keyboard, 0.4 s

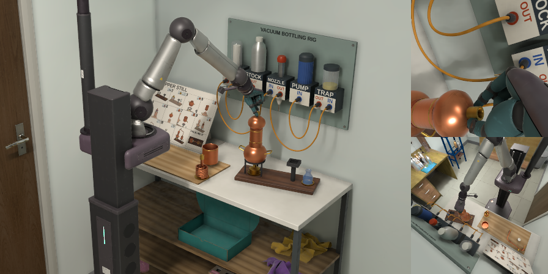R 238 1037 2649, 38 92 -9, 24 -1 97, 7, tips 15 31 124, 15 60 126, 6 45 62, -10 43 56, -22 42 51. Base. Camera 1354, 0 40 92, 100 -1 0

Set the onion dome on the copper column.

> f9 s1 x7
